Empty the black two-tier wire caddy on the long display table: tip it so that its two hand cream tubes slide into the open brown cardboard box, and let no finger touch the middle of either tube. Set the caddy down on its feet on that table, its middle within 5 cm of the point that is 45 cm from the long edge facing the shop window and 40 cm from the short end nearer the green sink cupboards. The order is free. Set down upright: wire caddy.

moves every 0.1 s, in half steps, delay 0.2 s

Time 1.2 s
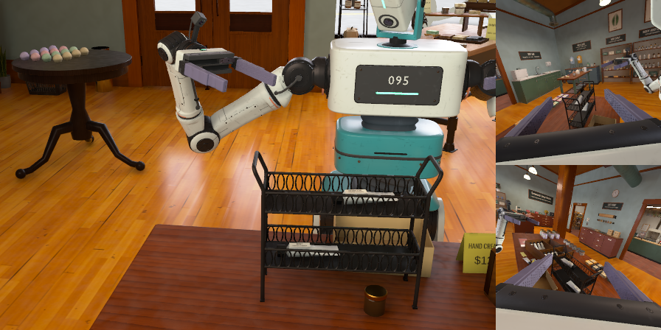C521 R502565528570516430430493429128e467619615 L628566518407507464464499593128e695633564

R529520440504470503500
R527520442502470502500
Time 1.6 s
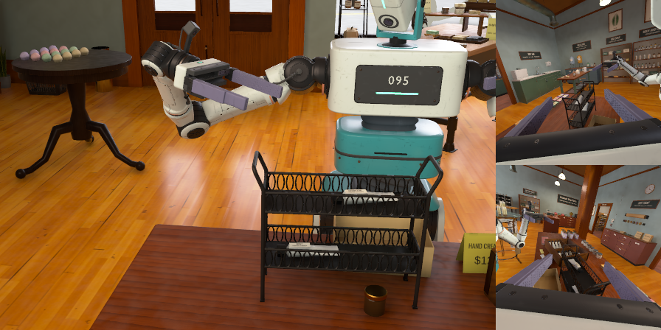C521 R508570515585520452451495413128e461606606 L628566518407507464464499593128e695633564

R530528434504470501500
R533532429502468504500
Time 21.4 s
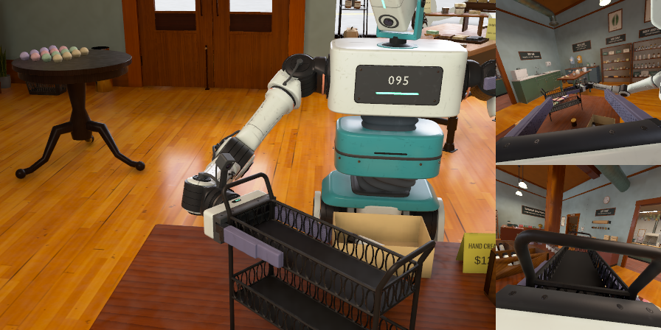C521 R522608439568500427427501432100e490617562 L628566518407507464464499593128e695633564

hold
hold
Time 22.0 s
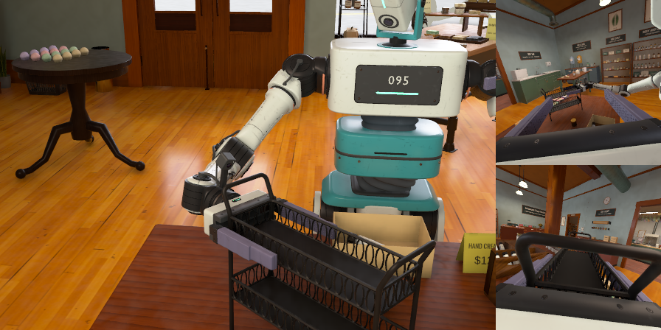C521 R522608439568500427427500432128e490617562 L628566518407507464464499593128e695633564

R439500564
R427500578
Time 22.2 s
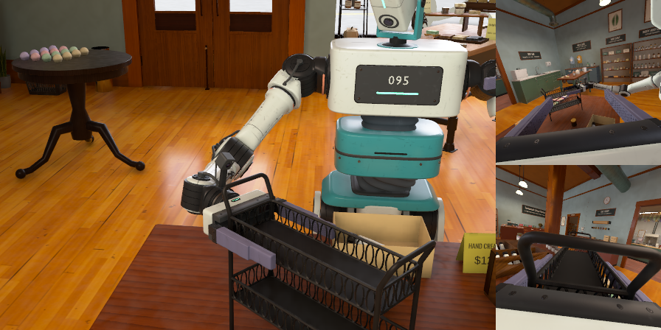C521 R519609442568500426426500432128e488618565 L628566518407507464464499593128e695633564

R427500578
R427500578
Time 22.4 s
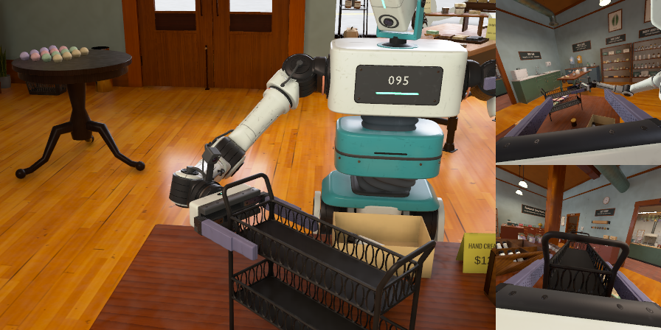C521 R511609451567501426426500433128e482620573 L628566518407507464464499593128e695633564

R427498578
R427498578
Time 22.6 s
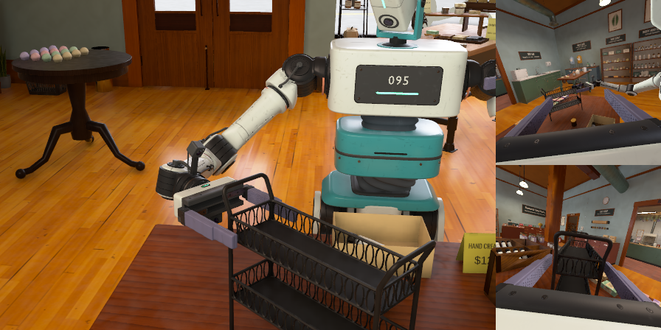C521 R503609460567501426426500433128e477621581 L628566518407507464464499593128e695633564

R433500573
R459500543
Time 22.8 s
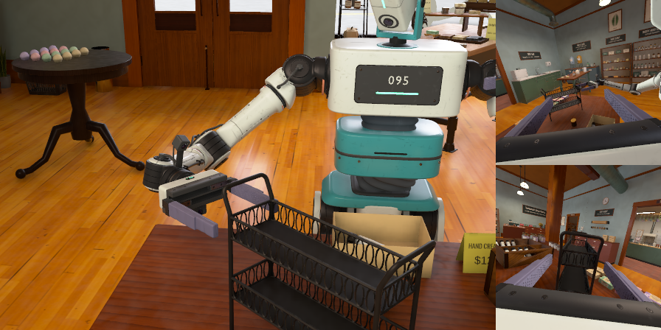C521 R495608468567501426426500433128e473620589 L628566518407507464464499593128e695633564

R486500514
hold
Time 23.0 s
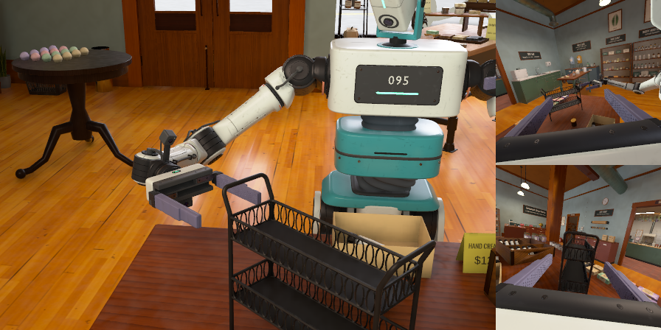C521 R490608474568501426426500432128e471620593 L628566518407507464464499593128e695633564

hold
hold
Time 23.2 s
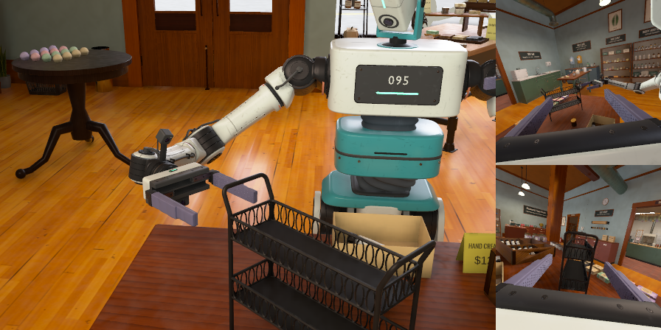C521 R490608474568501426426500432128e471620593 L628566518407507464464499593128e695633564

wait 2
R500502498
hold
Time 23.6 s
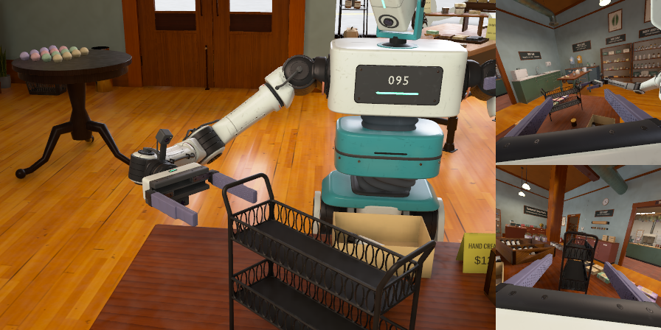C521 R490608474568500427427500432128e471620593 L628566518407507464464499593128e695633564

hold
hold
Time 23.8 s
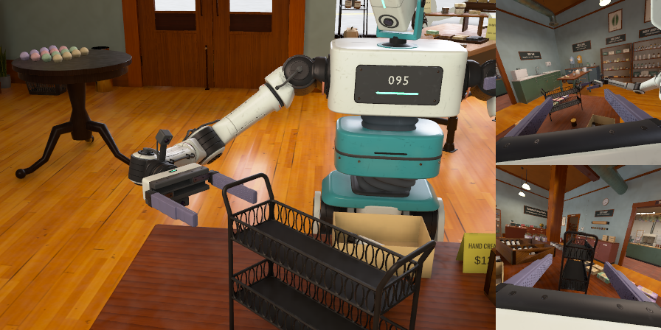C521 R490609474568500427427500432128e471620593 L628566518407507464464499593128e695633564

hold
hold
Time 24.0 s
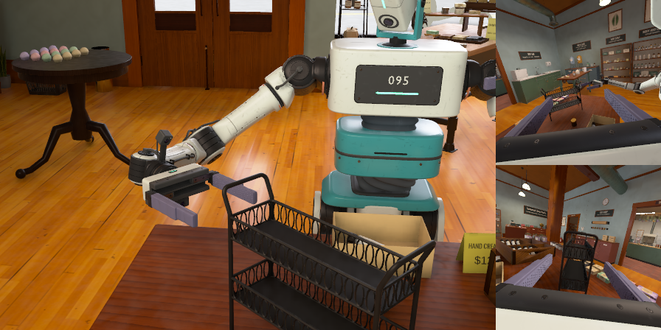C521 R490609474568500427427500432128e471620593 L628566518407507464464499593128e695633564

hold
hold
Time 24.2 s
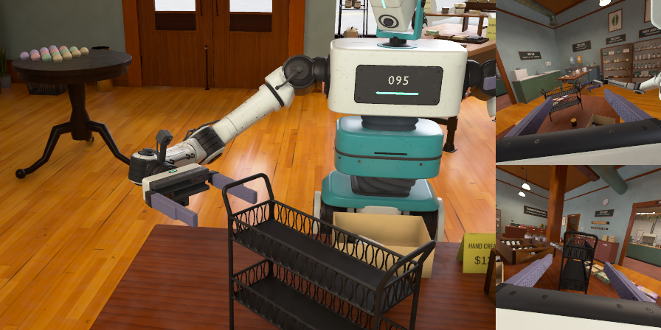C521 R490609474568500427427500432128e471620593 L628566518407507464464499593128e695633564

hold
hold
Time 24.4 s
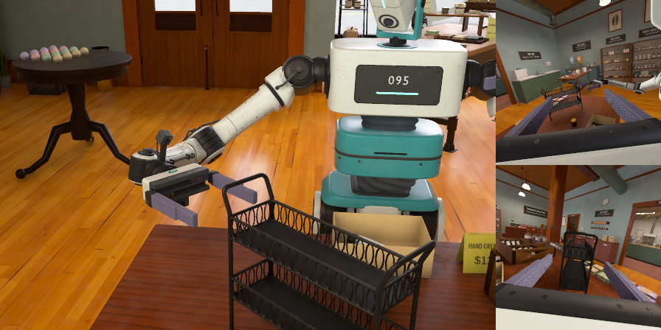C521 R490609474568500427427500432128e471620593 L628566518407507464464499593128e695633564

hold
hold
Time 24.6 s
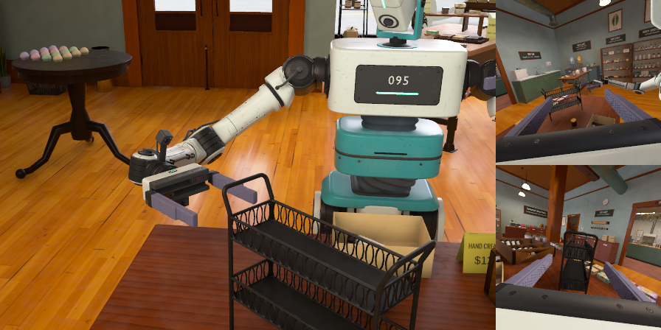C521 R490609474568500427427500432128e471620593 L628566518407507464464499593128e695633564

done
